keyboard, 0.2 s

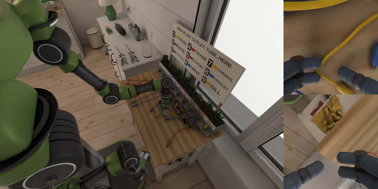R -42 767 177, 33 87 37, 20 -45 87, 18, tips 0 -18 129, 12 17 130, -12 17 131. L 82 840 529, -7 100 1, 0 1 -100, 23, tips 0 19 130, 12 -21 131, -12 -21 131. Base. Camera 1608, -7 77 64, 100 9 0

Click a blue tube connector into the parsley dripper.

L> d4 r18 s8 x2 middle 0 2 0
